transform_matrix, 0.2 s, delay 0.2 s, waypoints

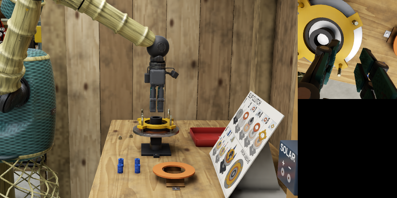R 715 -230 201, -1 -1 -100, 16 -99 1, 38. Base. Camera 882 -1688 512, -13 97 -19, 99 14 1
matrix: 0.986 0.164 -0.008 0.715 0.164 -0.986 -0.011 -0.230 -0.010 0.010 -1.000 0.201; gripper: 0.038
base: 0.000 0.000 0.000

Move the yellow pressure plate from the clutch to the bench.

matrix: 0.987 0.162 -0.005 0.715 0.162 -0.987 -0.006 -0.230 -0.005 0.005 -1.000 0.195
